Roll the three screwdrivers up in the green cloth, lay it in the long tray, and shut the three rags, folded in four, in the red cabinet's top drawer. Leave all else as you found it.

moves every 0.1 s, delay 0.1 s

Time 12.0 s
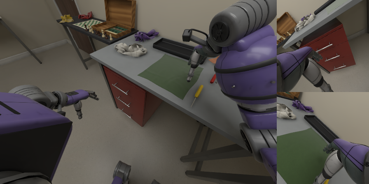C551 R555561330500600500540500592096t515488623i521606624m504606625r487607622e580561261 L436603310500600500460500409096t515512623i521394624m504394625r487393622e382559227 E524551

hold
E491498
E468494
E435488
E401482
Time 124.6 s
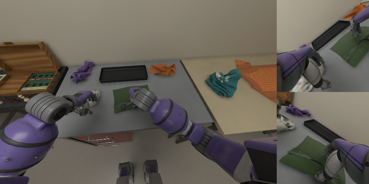C555 R492620320489599503480495598050t515514625i521579626m504579626r487579621e566598260 L440609306500600500500500400054t515488625i521419626m504419626r487419622e402588221 E495555

R518495516t501510499i500495499m500497499r500495500 L508502518500497500500t500491500i500505500m500506500r500505500
R518495517499500499500t500502500i500496500m500496500 L509502519500497500500t500496500i500503500m500503500r500503500
R517495518500500498500t500503500m500495500 L509502519500498500500t500499499i500502499m500502499
R515496517500501498500t500501500i500499500m500499500 L508503518500498500500t500495499i500505499m500503499
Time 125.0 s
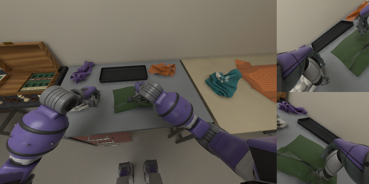C555 R499618326491600501480497598036t515522624i521572626m504573626r487572621e569595263 L443610313500600500504500400035t515478625i521428626m504429626r487428622e407591229 E495555

R514497517499501498500t500510498i500495499m500498499 L509503518501497500500t500499500i500501500m500500499
R511499517499501498500t500501500i500499500m500499500 L510503519501497500500m500499500
R509499517t500498500i500501500 L510504519500498500500
R508500516500500499500 L510505518500498500500i500499500
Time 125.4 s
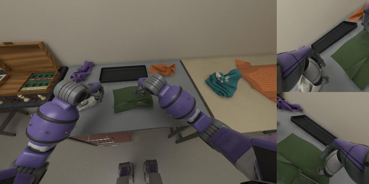C555 R505617334494600501482498598029t515526624i521569625m504571625r487572621e571593267 L447611321500600500507500400032t515477625i521430625m504429625r487428622e412593237 E495555

R508502515500500498500 L510505518500497500500
R507502516500500498500 L511507518500497500500
R506503516 L510508518501498500500
R505505516500500499500e501494509 L511509518501498500500
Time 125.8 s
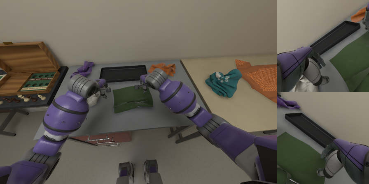C555 R508617340496600500481499598033t515523624i521571625m504571625r487572621e571591270 L451614329500600500511500401033t515477625i521429625m504429625r487428622e418595244 E495555

R505506516500500499500 L512510518500497500500
R504507515499500498500 L512511518500497500500
R503507515 L512512517500498500500
R502509515500500499500 L512513517501498500500
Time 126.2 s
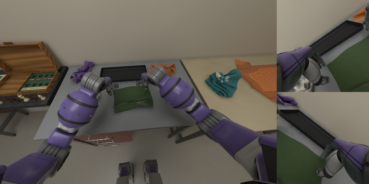C555 R510620347499600499481501598033t515523624i521571625m504571625r487572621e571588274 L456618336500600500515499401033t515477625i521429625m504429625r487428622e424595250 E495555

R502509514 L512513517501497500500
R501508511500500499500 L510511514
R500507508 L507508510
R499504504 L503504505500499500500
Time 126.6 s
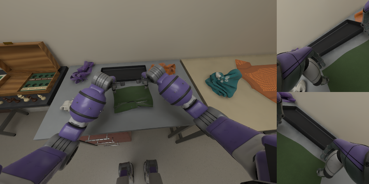C555 R511623352500600499481501598033t515523624i521571625m504571625r487572621e569588276 L461623343500600500518500402033t515477625i521429625m504429625r487428622e430596254 E495555

hold
hold
hold
R500504500 L500505499
R500509499 L501510499
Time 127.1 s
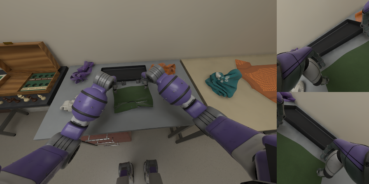C555 R511624353500600499481501598033t515523624i521571625m504571625r487572621e568588276 L461624344500600500519500402033t515477625i521429625m504429625r487428622e432596255 E495555

R500513499 L501513499
R501513499 L501512500
R500511499 L500511500
R500509499 L500509500
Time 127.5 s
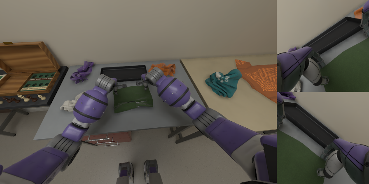C555 R511629353500600499481501598033t515523624i521571625m504571625r487572621e568589275 L462628344500600500518500402033t515477625i521429625m504429625r487428622e432596254 E495555

R500507500 L500507500
R500504500 L500504500
hold
hold
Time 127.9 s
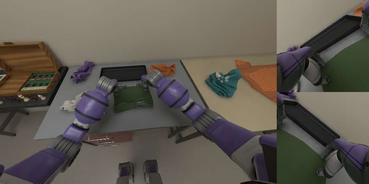C555 R511631353500600500481500598033t515523624i521570625m504571625r487572621e567589275 L462631344500600500518500402033t515477625i521430625m504429625r487428622e432597253 E495555

Rt500504500i500496500m500496500r500495500 Lt500494500i500504500m500505500r500506500
hold
Ri500496500m500496500r500495500 Li500504500m500505500r500506500
Rt500503500i500496500m500496500r500495500 Lt500493499i500504500m500505500r500506500
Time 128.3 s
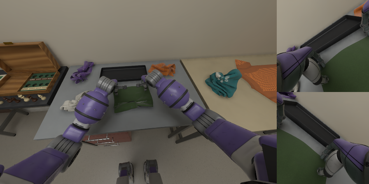C555 R511631353500600500481500598027t515526624i521568625m504567625r487567621e567589275 L462631344500600500518500402026t515475625i521433625m504434625r487434622e432597254 E495555

Rt500503500i500496500m500496500r500495500 Li500504500m500505500r500506500
Rt500504500i500496500m500496500r500495500 Lt500494500i500505500m500505500r500506500
R501504500t500504500i500496500m500496500r500495500 Li500505500m500505500r500506500
Rt500504500i500496500m500496500r500495500 Lt500496500i500505500m500505500r500506500
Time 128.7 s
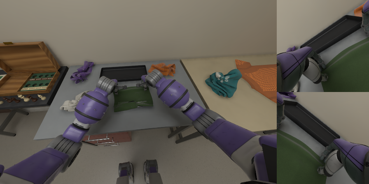C555 R510631353500600500481500598019t515529624i521563625m504562625r487561621e567589275 L462631344500600500518500402015t515469625i521438625m504440625r487441622e433597253 E495555

Rt500504500i500496500m500496500r500495500 Lt500494500i500505500m500505500r500506499
Rt500505500i500496500m500496500r500495500 Lt500494500i500505500m500505500r500506499
Rt500505500i500496500m500496500r500495500 Lt500493499i500505500m500505500r500506500
Rt500506500i500496500m500496500r500495500 Lt501492499i500505500m500505500r500505500
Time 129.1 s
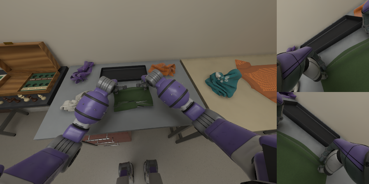C555 R510631353500600499481501598012t515531625i521558625m504557625r487555622e567589275 L462631344500600500518500402005t514466625i521444625m504446625r487449621e432597254 E495555

Rt500506499i500496500m500496500r500495500 Lt501493499i500505500m500505500
Rt500507499i500496500m500496500r500495500 Lt500495500i500505499m500505500
Rt500507499i500496500m500495500r501496500 Lt500493500i500506499
Ri500496500m500495500 Lt501491497i499506498m500502498
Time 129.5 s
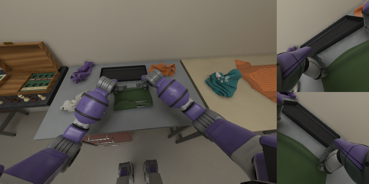C555 R511631353500600499481501598001t515536624i521553625m504552625r487549622e567589275 L462631344500600500518500402000t515461625i521448626m504451626r487453621e432597253 E495555

Rt500505500i500496500m500495500r500499500 Lt502480492i498513495m501506496
Rt500505500i500495499 Lt503470486i498519492m501510495
Rt501506498m500498499 Lt504468485i498520491
Rt502518493i498489495m501494497
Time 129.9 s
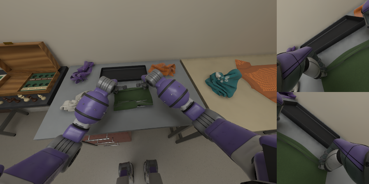C555 R510631353500600500481500598000t515538625i522551626m504549626r487547622e567589275 L462631344500600500518500402000t514461625i520448626m503452625r487453621e433597253 E495555

Rt503528487i498483492m501491495
Rt504531486i498481492m501490495
hold
R502504500
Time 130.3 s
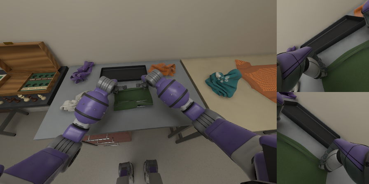C555 R510631353500600499481500598000t514539625i520550626m502547625r487547622e567589275 L462631344500600500518500402000t515461625i521448626m503453625r487453621e433597254 E495555

hold
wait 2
R502499498 L500498498500500500500
R502494497501500499500 L500493497501500500500
R502487495502500500500 L500487496e494498499
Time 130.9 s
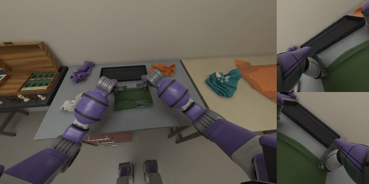C555 R511630352500600499481501598000t515539625i520550625m502547625r487547622e568589274 L462630343500600500518500402000t515461625i521448626m503453625r487453621e432597253 E495555

R502483493502500500500 L500483493501500500500
R502483491502500500500 L501482491502500501500
R503485490503500501500 L502484489503500501500
R503484489504500501500 L502485488504500501500
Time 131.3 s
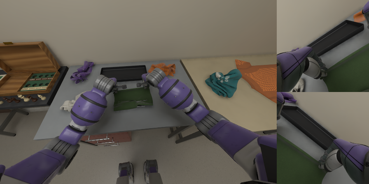C555 R511624349500600503481497598000t515539625i520550625m502547625r487547622e570589273 L462623340500600503518503402000t515461625i522448626m503453625r487453621e430597252 E495555

R503484487504500501500 L502486487504500501500
R503487486504500500500 L502487486504500501500
R503489485504500501500 L502489484504500501500
R503492483504500501500 L503491483504500501500
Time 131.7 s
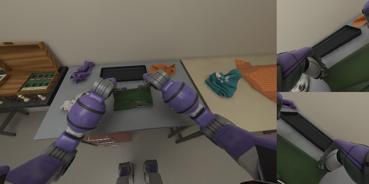C555 R512617344498600509481491598000t515539625i520550625m502546625r487547622e574590269 L463617335499600510518510402000t515461625i522448626m503453625r487453621e429598248 E495555

R504493482504501501500e513501488 L504493482504500501500
R504494481504500501500 L503494481504500501500
R504495481504500501500 L503495481504500501500
R504497481504500500500 L503497480504500501500
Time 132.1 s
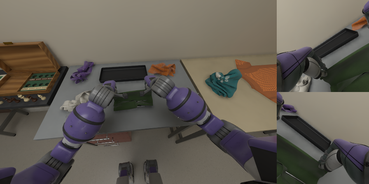C555 R514614336497599516482484597000t515539625i520550625m502546625r487547622e579591264 L464614327497599516518516403000t515461625i522448626m503453625r487453621e428599241 E495555

R504498480504500500500 L504498480504500501500
R504500480504500501500 L504500480504500501500
R505502479504500501500 L504502479504500501500
R504504479504500501500 L504505479504500501500e493500477
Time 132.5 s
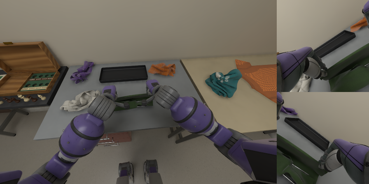C555 R515613328496597522482478596000t515539625i520550625m502546625r487547622e583592256 L466613319496597522518523404000t515461625i522448626m503453625r487453621e427601233 E495555

R504506480504500501500 L503506480504500501500
R503507482504500500500 L503507482504500501500
R503508484504500500500 L503508485504500500500
R503511487503500501500 L502510488503500500500
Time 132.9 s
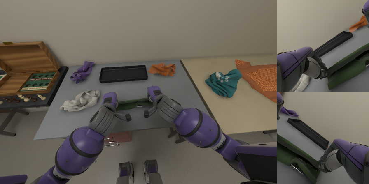C555 R517616320495596528482472594000t515539625i520550625m502546625r487547622e587592247 L468615311495596528518529406000t515461625i522448626m503453625r487453621e425600223 E495555

R503514488503500501500 L501513489503500501500
R502517490 L501517491
R502519492502500500500 L501519493502500500500
R502517494502500500500e504499491 L501517496502500500500
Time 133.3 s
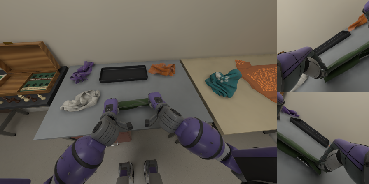C555 R518622316494595531483468593000t515539625i520550625m502546625r487547622e590592240 L468621307494595532517532407000t515460625i522448626m503453625r487453621e424600216 E495555

R501513496502500500500e503499494 L500514497
R501507499 L500508498
L500502500501500500500
hold
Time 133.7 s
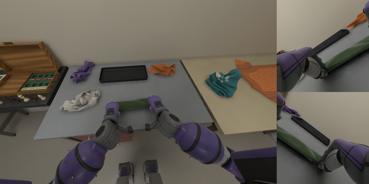C555 R518626314494594534482466592000t515539625i520550625m502546625r487547622e590592236 L469626306494594533517534408000t515460625i522448626m503453625r487453621e423599212 E495555

hold
R500500500
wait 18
R501501500499500500500 L499501499498500500500
R501502499497500500500 L500502499497500500500
R501502498496500499500 L500503500496500499500
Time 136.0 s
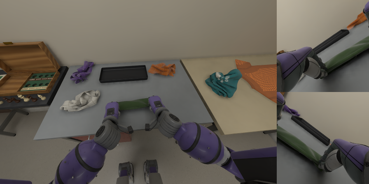C555 R518626314494594533483467593000t515539625i520550625m502546625r487547622e590592236 L469626306494594533517533407000t515460625i522448626m503453625r487453621e423599212 E495555

R500502498495500499500 L500503500495500499500
R500503498494500499500 L499503499494500499500
R501504498494500499500 L500503499494500499500
R501504497494500499500 L500503499494500499500
